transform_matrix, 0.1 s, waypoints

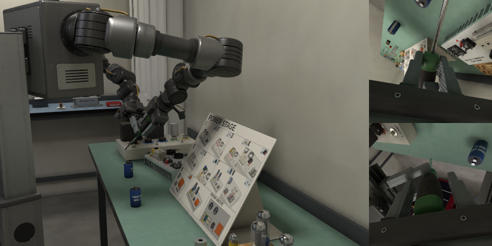R 386 -7 181, -23 66 -71, -37 -74 -57, 54. L 381 16 164, -21 -71 -67, 95 1 -31, 25. Base. Camera -441 -1248 490, 63 76 -19, 77 -64 -1
right matrix: 0.903 -0.366 -0.228 0.386 -0.132 -0.738 0.661 -0.007 -0.410 -0.567 -0.715 0.181; gripper: 0.054
left matrix: -0.223 0.952 -0.209 0.381 0.700 0.007 -0.714 0.016 -0.679 -0.306 -0.668 0.164; gripper: 0.025
base: 0.000 0.000 0.000

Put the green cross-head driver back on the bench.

right matrix: 0.902 -0.370 -0.221 0.397 -0.141 -0.738 0.660 -0.037 -0.407 -0.564 -0.718 0.214
left matrix: -0.222 0.952 -0.209 0.381 0.699 0.007 -0.715 0.017 -0.679 -0.305 -0.668 0.165; gripper: 0.000
